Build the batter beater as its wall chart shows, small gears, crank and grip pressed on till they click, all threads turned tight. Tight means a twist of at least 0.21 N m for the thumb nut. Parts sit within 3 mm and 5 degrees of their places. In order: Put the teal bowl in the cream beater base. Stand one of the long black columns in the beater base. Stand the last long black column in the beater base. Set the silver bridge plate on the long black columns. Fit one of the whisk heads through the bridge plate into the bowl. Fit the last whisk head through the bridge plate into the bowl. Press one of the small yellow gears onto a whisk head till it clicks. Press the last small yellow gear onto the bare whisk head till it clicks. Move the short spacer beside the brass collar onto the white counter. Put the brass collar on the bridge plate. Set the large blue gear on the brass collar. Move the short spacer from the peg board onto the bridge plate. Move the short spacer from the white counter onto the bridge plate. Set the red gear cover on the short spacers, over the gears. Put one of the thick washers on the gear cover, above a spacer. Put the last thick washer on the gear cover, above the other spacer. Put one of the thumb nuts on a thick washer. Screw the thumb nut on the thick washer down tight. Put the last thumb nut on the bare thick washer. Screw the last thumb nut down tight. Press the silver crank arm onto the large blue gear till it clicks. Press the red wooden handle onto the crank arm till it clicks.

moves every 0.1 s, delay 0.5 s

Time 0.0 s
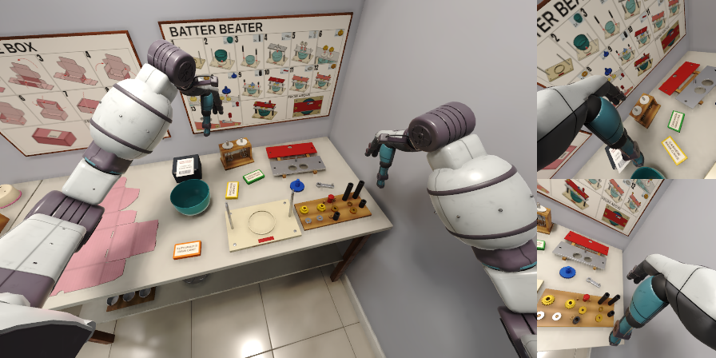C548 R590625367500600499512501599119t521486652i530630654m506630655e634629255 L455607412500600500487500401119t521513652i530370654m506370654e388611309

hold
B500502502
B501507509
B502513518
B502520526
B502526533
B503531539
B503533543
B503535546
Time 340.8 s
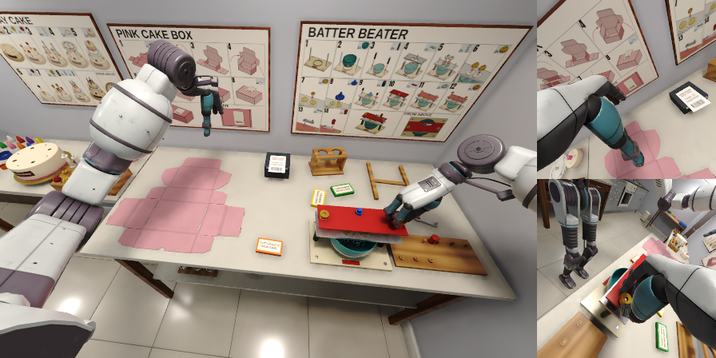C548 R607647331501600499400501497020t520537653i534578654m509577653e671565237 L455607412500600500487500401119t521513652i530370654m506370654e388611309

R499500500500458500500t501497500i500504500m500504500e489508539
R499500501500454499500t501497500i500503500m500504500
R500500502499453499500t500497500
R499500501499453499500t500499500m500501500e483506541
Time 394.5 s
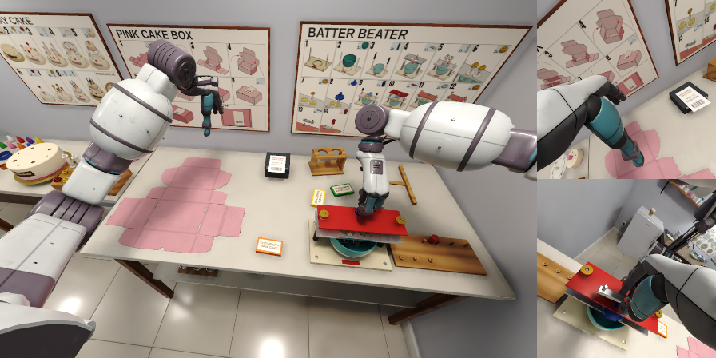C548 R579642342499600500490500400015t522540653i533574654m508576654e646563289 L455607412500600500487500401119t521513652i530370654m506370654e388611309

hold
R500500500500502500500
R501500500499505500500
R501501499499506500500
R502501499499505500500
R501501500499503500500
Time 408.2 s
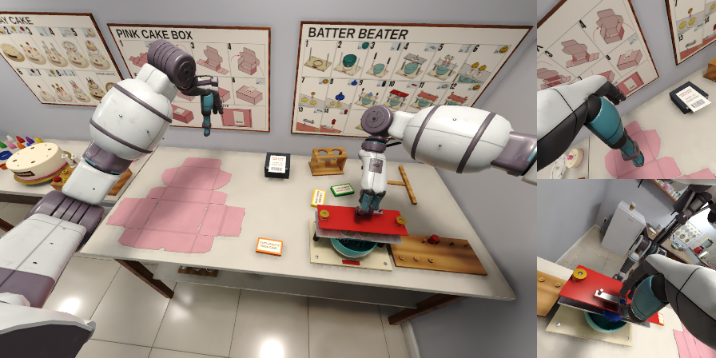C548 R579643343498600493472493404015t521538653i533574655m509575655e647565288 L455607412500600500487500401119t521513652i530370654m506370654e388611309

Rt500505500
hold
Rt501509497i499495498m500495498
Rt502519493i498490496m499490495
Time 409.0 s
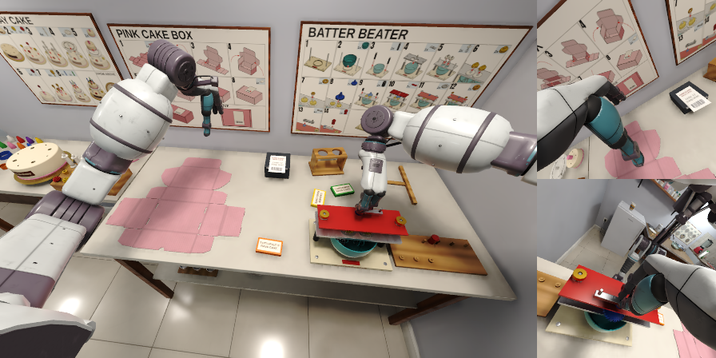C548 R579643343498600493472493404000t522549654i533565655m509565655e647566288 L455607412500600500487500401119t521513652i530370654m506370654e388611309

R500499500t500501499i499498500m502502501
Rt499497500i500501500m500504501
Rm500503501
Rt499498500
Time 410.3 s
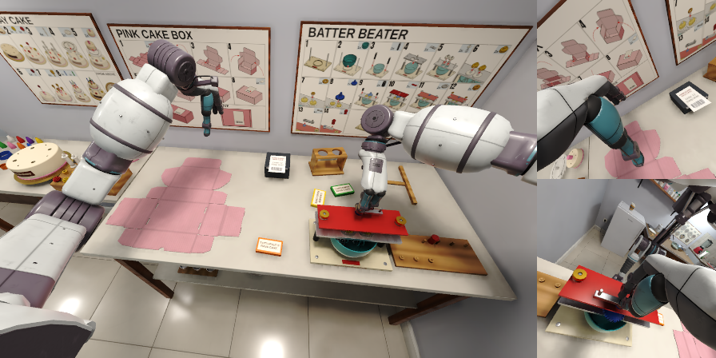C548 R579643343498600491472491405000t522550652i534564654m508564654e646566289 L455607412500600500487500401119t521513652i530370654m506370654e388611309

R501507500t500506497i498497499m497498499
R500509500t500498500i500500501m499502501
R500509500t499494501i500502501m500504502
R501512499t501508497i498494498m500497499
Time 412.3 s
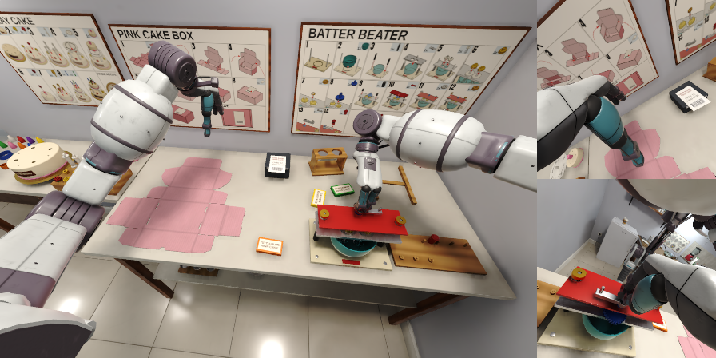C548 R579646344498597478472478407000t523561648i536564655m507558650e641569295 L455608412500600500487500401119t521513652i530370654m506370654e389611310

R500498499t497488502i500505501m500511504
Rt497476503i501517502m499520505
Rt497470503i502522502m499524505
Rt499477503i500519501m500521502
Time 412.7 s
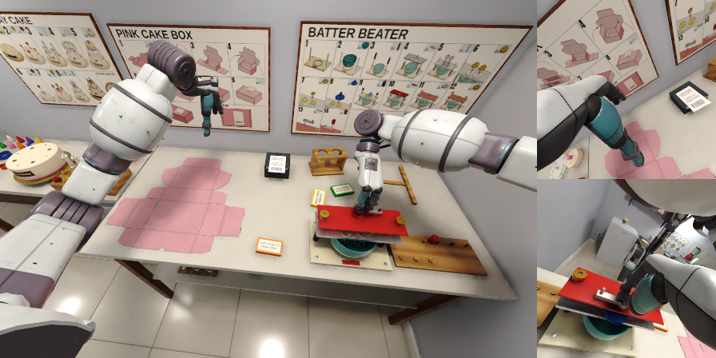C548 R579645343498597478471478407000t522560648i536563654m506557651e641568293 L455607412500600500487500401119t521513652i530370654m506370654e388611309

Rt500490501i499509499m501512500
Rt501498501i498503498m502506499
Ri498500499
R500501500501500500500t501501501m502500500
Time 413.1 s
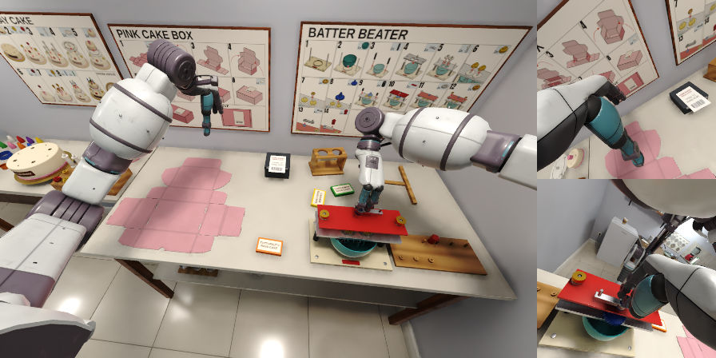C548 R579644343498598478471478407008t520544650i537574656m506571655e641568293 L455607412500600500487500401119t521513652i530370654m506370654e388611309

R500502499504500500500i499499500e504495497
R500502497507501499500m501499500
R501502496510501499500
R501503495511500499500t501501500i499499499
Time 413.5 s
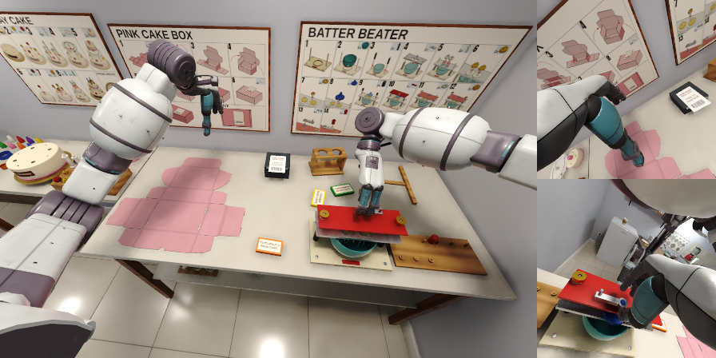C548 R579644343498598478471478407037t520529652i536587656m507586655e641568293 L455607412500600500487500401119t521513652i530370654m506370654e388611309

R500503496510500500500
R500503497507500500500
R500505499504500500500
R500506499503500500500
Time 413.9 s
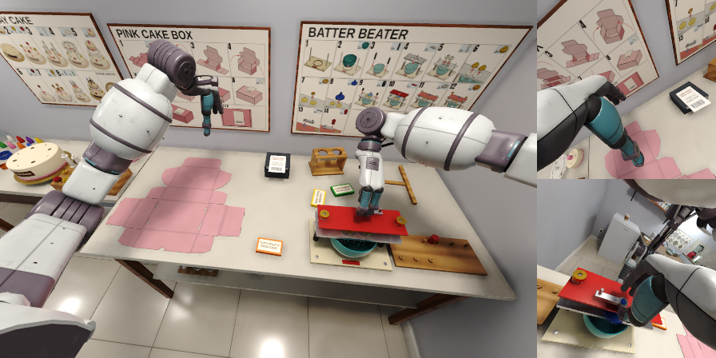C548 R579644343499599485471486405036t521530653i534586655m509586655e645566290 L455607412500600500487500401119t521513652i530370654m506370654e388611309

R500507499
R500506500
R500504500
hold
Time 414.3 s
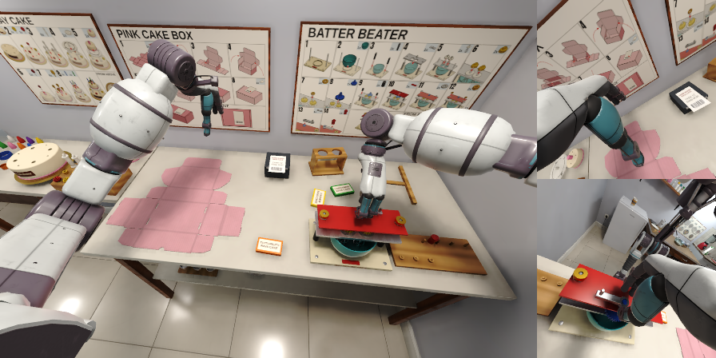C548 R579646342500600498471498404035t521530653i534585655m509586655e648565286 L455607412500600500487500401119t521513652i530370654m506370654e388611309

hold
hold
hold
Ri500498500m500496499
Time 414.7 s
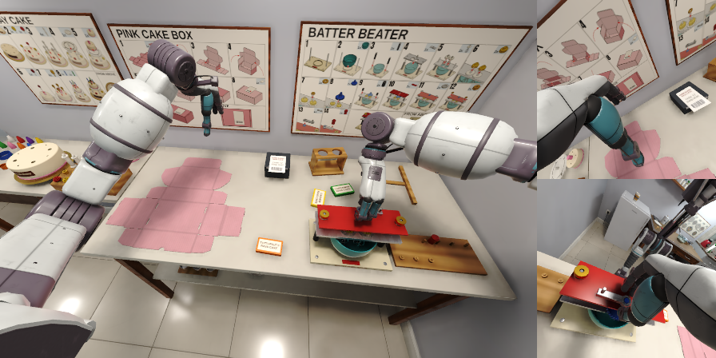C548 R579648342500600500471500404035t521530653i534585655m509586655e648566286 L455607412500600500487500401119t521513652i530370654m506370654e388611309

Rt500503500i500495500m500494499
Rt500503501
Rt500503501i500495500m500495500
Rt500503500i500495500m500496500
Rt500505500i500495500m500496500
Rt500505500i500495500m500495500
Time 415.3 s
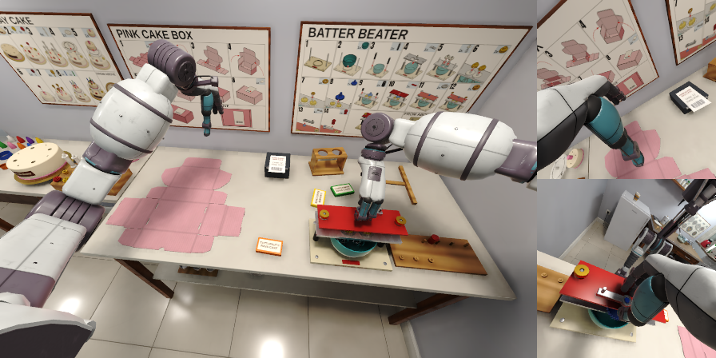C548 R579648342500600500471500404031t521531653i534583655m509582654e648566285 L455607412500600500487500401119t521513652i530370654m506370654e388611309

Rt500505500i500495500m500501500
Rt500499500i500495500
Rt500499500i500495500
Rt500508498i499497499m500495499
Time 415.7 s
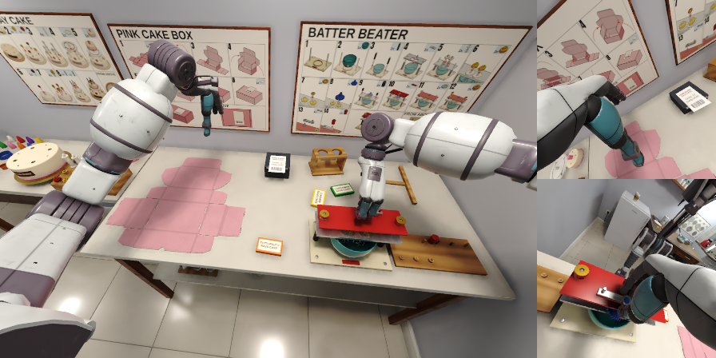C548 R579648342500600500471500404021t521535653i534577655m509577654e649566285 L455607412500600500487500401119t521513652i530370654m506370654e388611309

Rt501517496i499496498m500492498
Rt501515496
R500498500t501515496i499494498m500493497
R500496500m500492497
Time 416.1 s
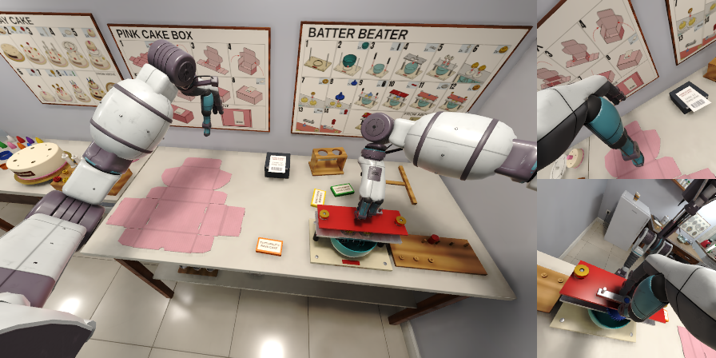C548 R579648342500600500471500404019t521536654i534572655m509578654e649566286 L455607412500600500487500401119t521513652i530370654m506370654e388611309

hold
hold
Rt501515495i499493497
hold
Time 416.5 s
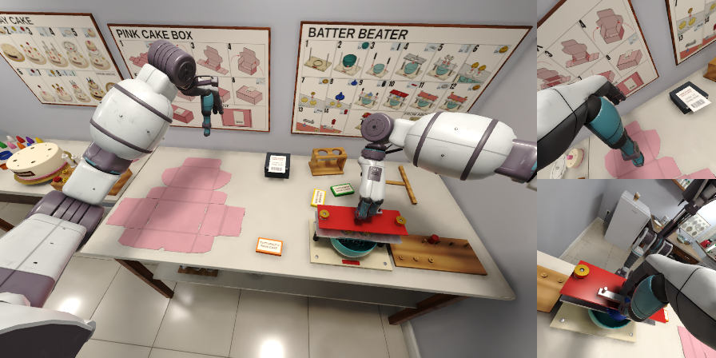C548 R579648342500600500471500404015t522539653i534572655m509577655e649566285 L455607412500600500487500401119t521513652i530370654m506370654e388611309

Rt501516495m499491496
hold
hold
R500502500500501500500t502517495m499491496
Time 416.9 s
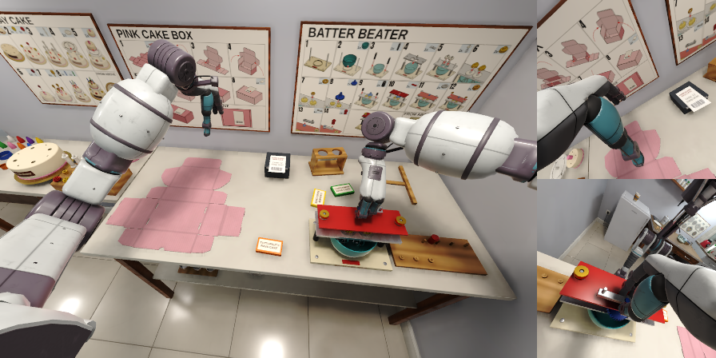C548 R580647342500600500471500404015t522539653i534572655m509577655e649566285 L455607412500600500487500401119t521513652i530370654m506370654e388611309

R500504500t501513496i499495498m500493497
Rt500504499i500498499m500498499
Rt500499500i500501500m500501500
hold
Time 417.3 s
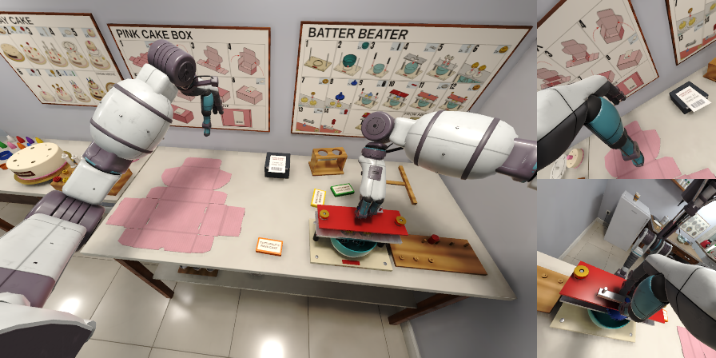C548 R579647342500600500471500404014t522539653i534571654m509577654e649566285 L455607412500600500487500401119t521513652i530370654m506370654e388611309

Rt500499500i500501500m500501500
Ri500501500m500501500
Rt500497500i500503500m500503500
Rt500493500i500509500m500506500
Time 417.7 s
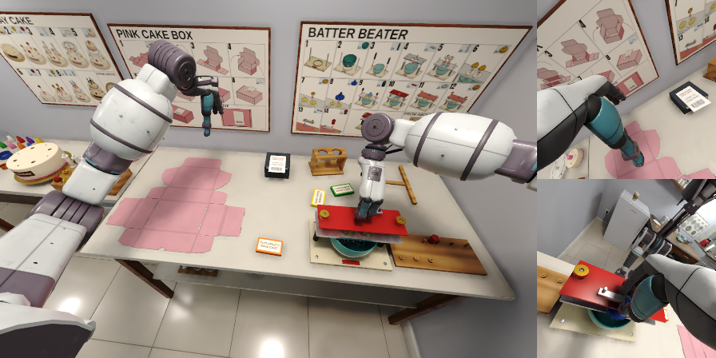C548 R579648342500600500470500405016t522538653i534572654m509578655e649567285 L455607412500600500487500401119t521513652i530370654m506370654e388611309

Rt500493500i500510500
Rt500496500
Rt499500500
Rt500501500i499501500
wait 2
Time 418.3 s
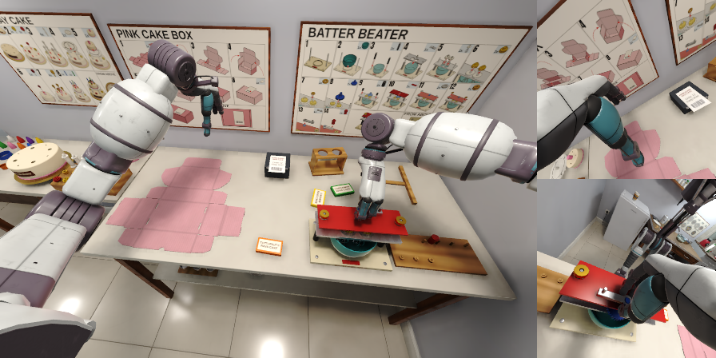C548 R579648342500600500470500405028t522533653i534579654m509583655e649567285 L455607412500600500487500401119t521513652i530370654m506370654e388611309

R500491500e501493500
R500479500i500501500e503488499
R501464500e505483497
R504455499500501500500e506482495
R516454498500502500500e511481488
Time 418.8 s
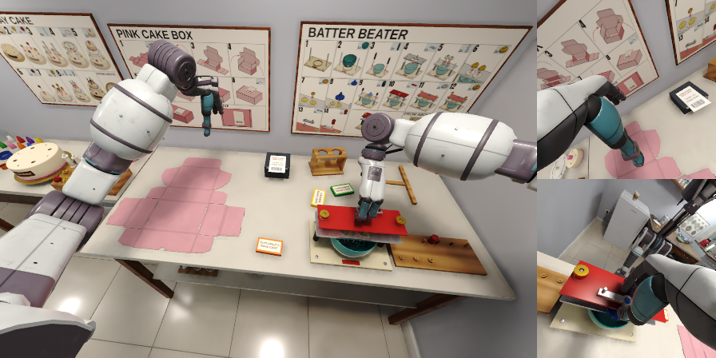C548 R579648342500600500470500405033t521531653i533584654m509585655e649567285 L455607412500600500487500401119t521513652i530370654m506370654e388611309

R530463497499503500500e514484482
R543487496499503500500e517493477
R551507496499504500500e517500474
R555520495499505500500e516505473
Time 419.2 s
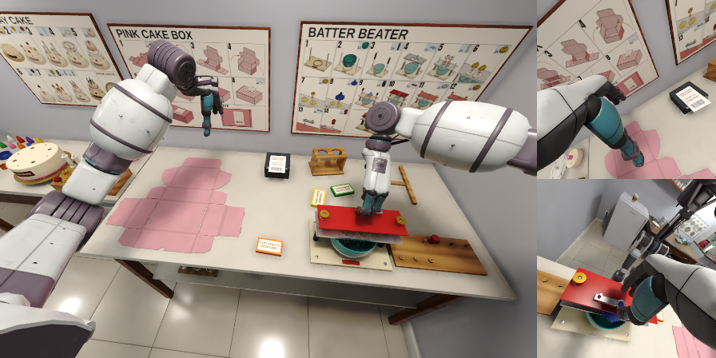C548 R580635342500600500470501405033t521531653i533585654m509585655e651560284 L455607412500600500487500401119t521513652i530370654m506370654e388611309

R554521496500504500500e514505475
R553523496500504499500e512505477
R552523495500504499500e510505480
R551522496500504499500e509504481
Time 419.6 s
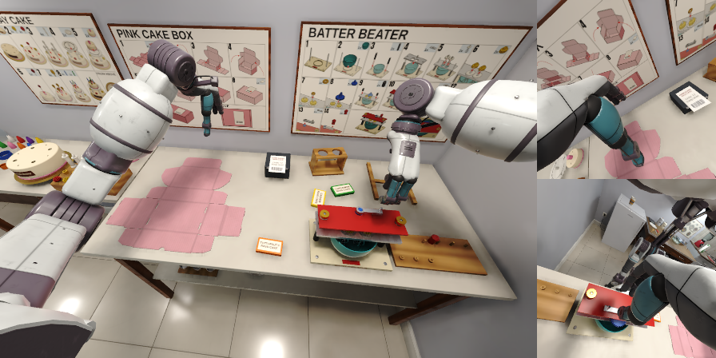C548 R596627340500600500465500406033t521531653i533585654m509585655e657556275 L455607412500600500487500401119t521513652i530370654m506370654e388611309

R552523495500504499500e507504483
R552524495500504499500e506505486
R552523496501504499500e505505488
R548529496501504499500e502508493
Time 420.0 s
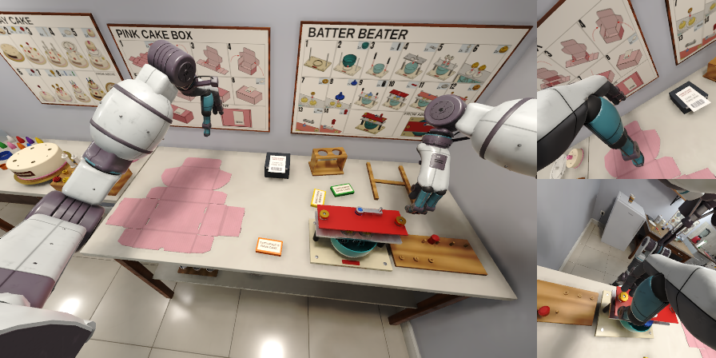C548 R619636338499600500459499409033t521531653i533585654m509585655e662559265 L455607412500600500487500401119t521513652i530370654m506370654e388611309

R543533497500504499500e500509497
R532535498500503499500
R522539498
R512536500501501499500
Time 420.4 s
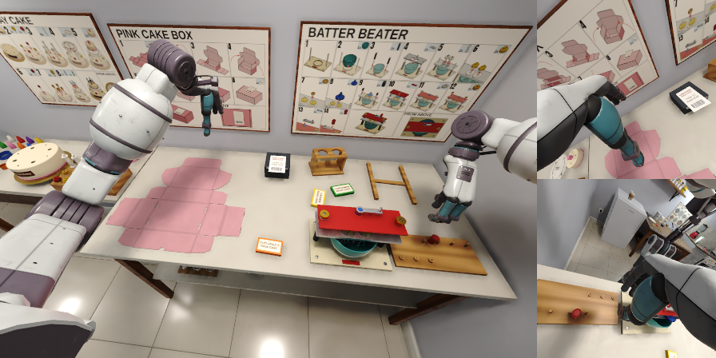C548 R641646336499600500454499411033t521531653i533585654m509585655e665561259 L455607412500600500487500401119t521513652i530370654m506370654e388611309

R506533501
R502528499
R501521499
R500513500
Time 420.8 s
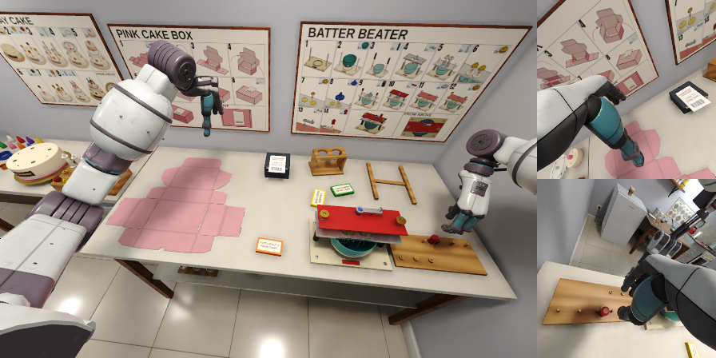C548 R655661334499600499450499414033t521531653i533585654m509585655e664566259 L455607411500600500487500401119t521513652i530370654m506370654e388611309

R499509500e498500504
hold
hold
hold
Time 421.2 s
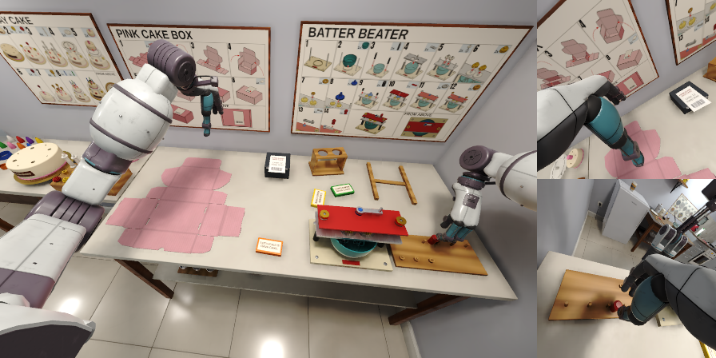C548 R657673334500600500449499414033t521531653i533585654m509585655e662571261 L455607412500600500487500401119t521513652i530370654m506370654e388611309

R500501500
hold
hold
hold
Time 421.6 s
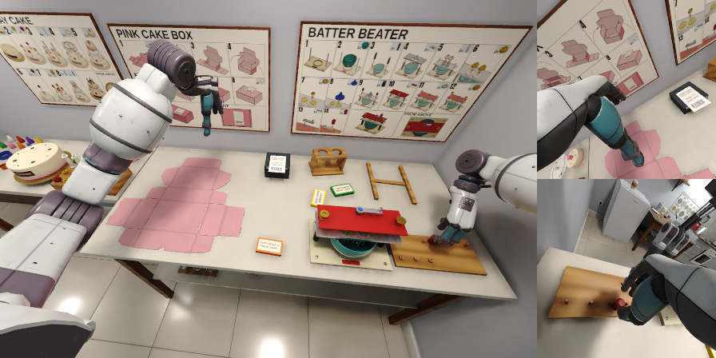C548 R657675335500600500449500414033t521531653i533585654m509585655e662571263 L455607412500600500487500401119t521513652i530370654m506370654e388611309

R500506500
R500513500
R500517500
R500515500
R500511500
R500508500
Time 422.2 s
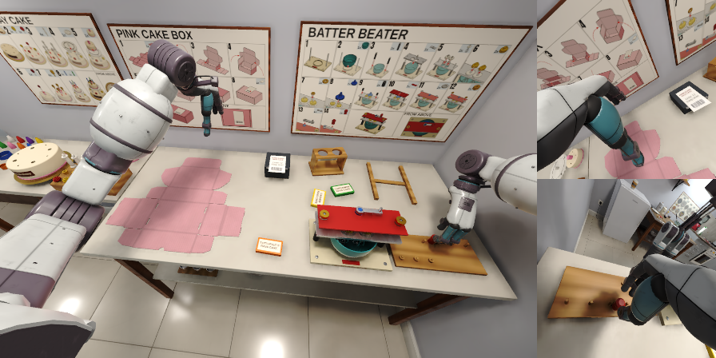C548 R657676335500600500449500414033t521531653i533585654m509585655e661572263 L455607412500600500487500401119t521513652i530370654m506370654e388611309

R500504500
hold
hold
Rt500501500i500499500m500498500
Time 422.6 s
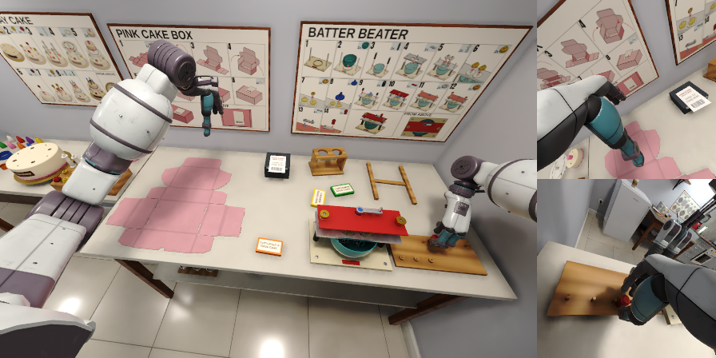C548 R657682334500600500449500414033t521531653i533585654m509585655e660575264 L455607412500600500487500401119t521513652i530370654m506370654e388611309

Rt500505500i500496500m500495500
Rm500495500
Rt500504500i500496500m500495500
Rt500504500i500496500m500495500
Ri500496500m500495500
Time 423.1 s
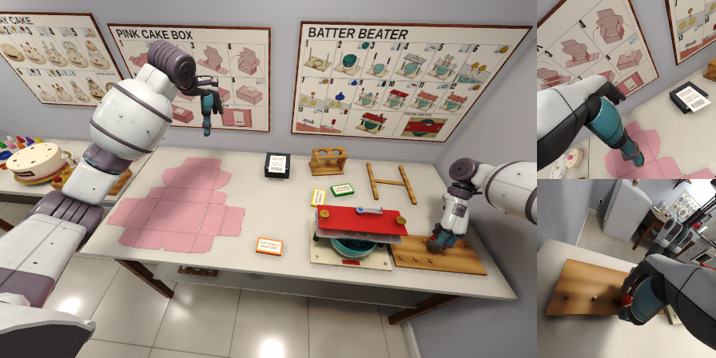C548 R657683335500600500449500414033t521531653i533585654m509584655e660575265 L455607412500600500487500401119t521513652i530370654m506370654e388611309

Rt500501500i500496500m500499499
Rt500499500i500496500m500500499
Ri500496500
Rt500504499i500500499m500498500
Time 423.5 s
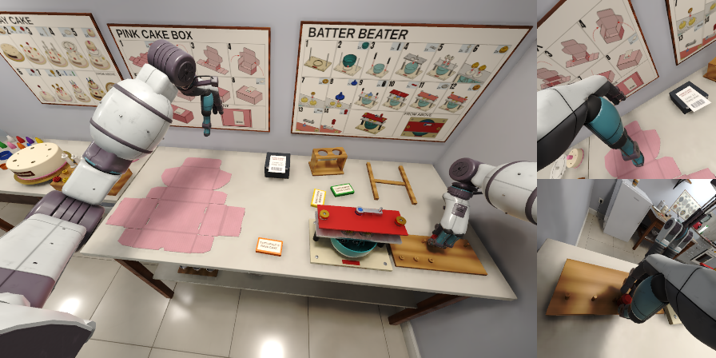C548 R657683335500600500449500414022t522537653i533580654m509578655e660575265 L455607412500600500487500401119t521513652i530370654m506370654e388611309

Rt501511498i500498499m500495499
Rt501512497
Rt500511497i499496499m500494498
Rt500511497i499495499m500493497
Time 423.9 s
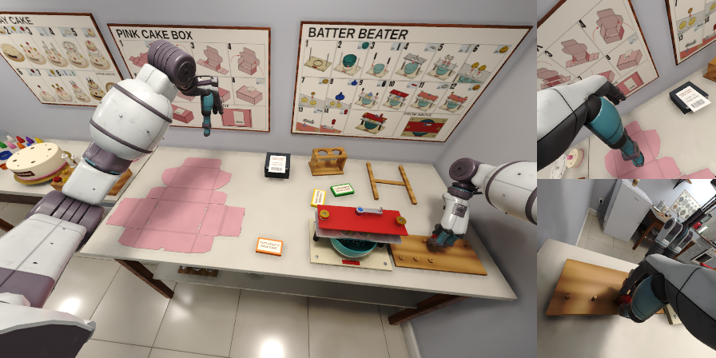C548 R657683335500600500449500414020t522536653i534576655m509577654e660575265 L455607412500600500487500401119t521513652i530370654m506370654e388611309

Rt500511497i499494498
Rt500512497m499492497
hold
R500499500
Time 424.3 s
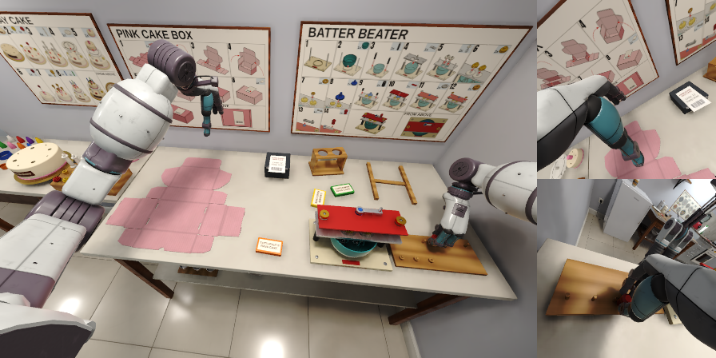C548 R657683335500600500449500414017t522539653i534576654m509577655e660575265 L455607412500600500487500401119t521513652i530370654m506370654e388611309

R499491500t501513497i499494499
R497482500500501500500t501514496m500492497
R490474501500505500500i499494498
R481470501500509500500e507486491
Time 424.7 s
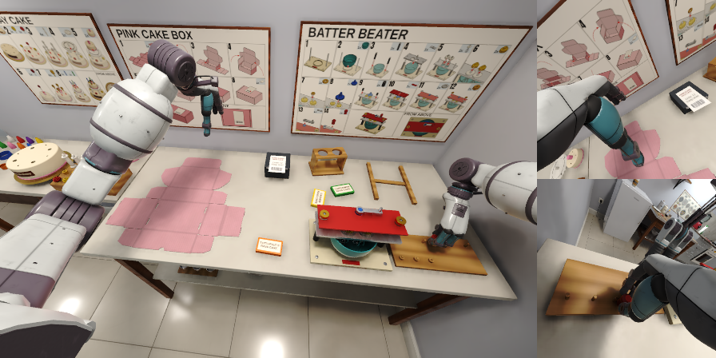C548 R657683335500600500449500414016t522539653i534575654m509576655e660575265 L455607412500600500487500401119t521513652i530370654m506370654e388611309

R473467502500514500500t501515496i499493498m500491496e508484488
R468464503500517501500t501516495e509486487
R465464502499518501500e508488486
R465464503500519501500e508489485
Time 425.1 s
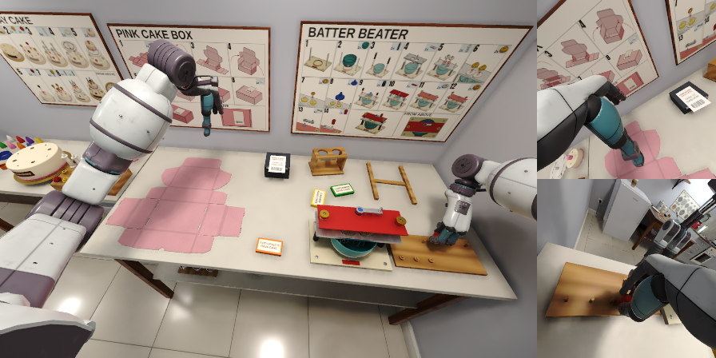C548 R655677335500600500447500415016t522539653i534575654m509576655e661573262 L455607412500600500487500401119t521513652i530370654m506370654e388611309

R465462504500519501500e507488485
R465464502500519502500e507489486
R464464502500518502500e506489486
R464462503500518502500
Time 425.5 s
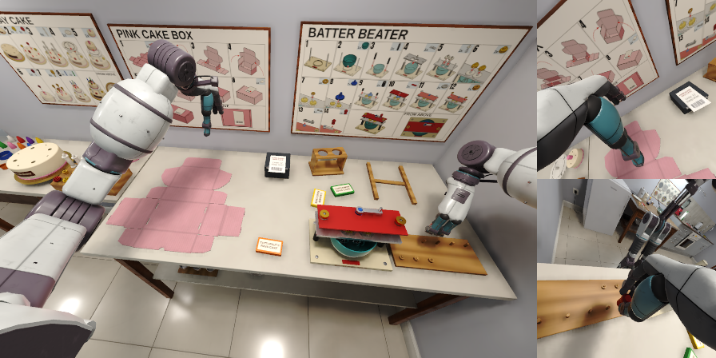C548 R642662336501600500429501429016t522540653i534575654m509576655e665566257 L455608412500600500487500401119t521513652i530370654m506370654e388611309

R465462503500519501500
R465464503500519501500
R465464503500519502500
R464463503501518502500
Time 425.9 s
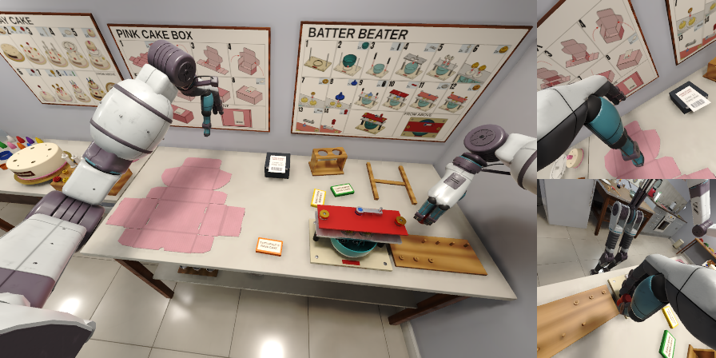C548 R628647337501600500413501451016t522540653i534575654m509576655e668561251 L455607412500600500487500401119t521513652i530370654m506370654e388611309

R464465503501518501500e503489492
R465471503500518501500e503489494
R468487503500517502500
R472505503500515502500
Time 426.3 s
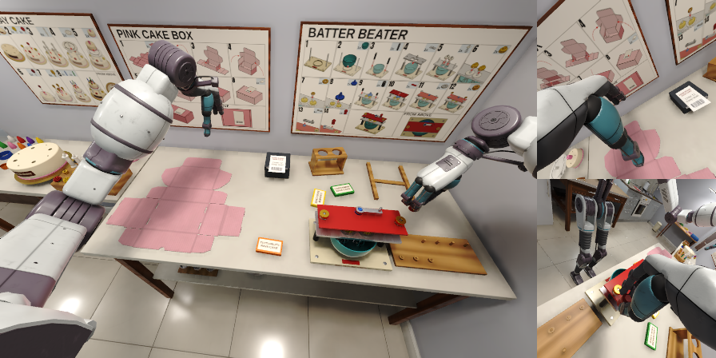C548 R613631339501600499403501476016t522540653i534575654m509576655e670558246 L455607412500600500487500401119t521513652i530370654m506370654e388611309

R482519502501510501500
R492526501
R498525500
R500519501
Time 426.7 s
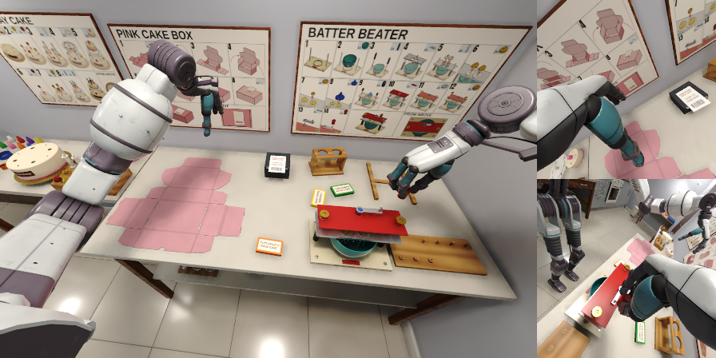C548 R599620340501600499400501502016t522540653i534575654m509576655e671554243 L455607411500600500487500401119t521513652i530370654m506370654e388611309

R500513500
R500509500
hold
hold
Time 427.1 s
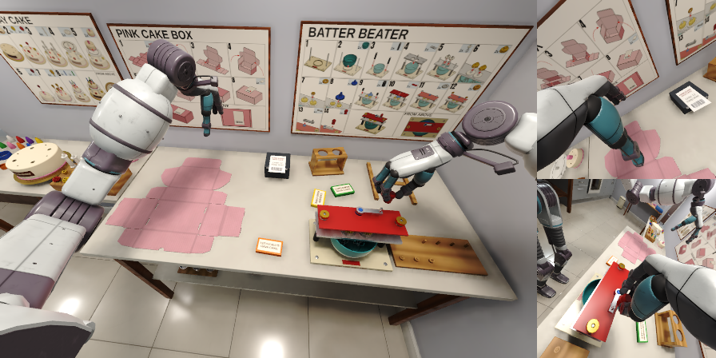C548 R594629340501600500401501511016t522540653i534575654m509576655e670556243 L455607411500600500487500401119t521513652i530370654m506370654e388611309

hold
hold
Rm499490495
hold
